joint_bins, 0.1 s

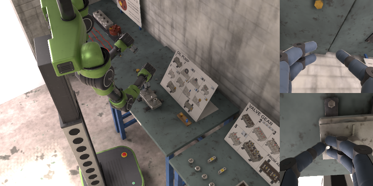R joints -46 17 69 36 -69 112, 396 194 927, 0 -2 -100, 28 -96 2, 0, tips 0 -10 145, 12 7 146, -12 7 146. L joints 21 -14 125 -47 -87 -83, 399 445 1083, 39 27 -88, -44 89 8, 32, tips 0 25 145, 12 -24 147, -12 -24 147. Torso joints 820. Base. Camera 35 -1225 2517, 15 65 -75, 95 -30 -8

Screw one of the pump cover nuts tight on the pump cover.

123 125 133 102 142 175 0 128 128 128 128 128 128 128 128 128 128 128 128 128 128 128 65 128 128 128 128 128 128 128 128 128 128 128 128 128
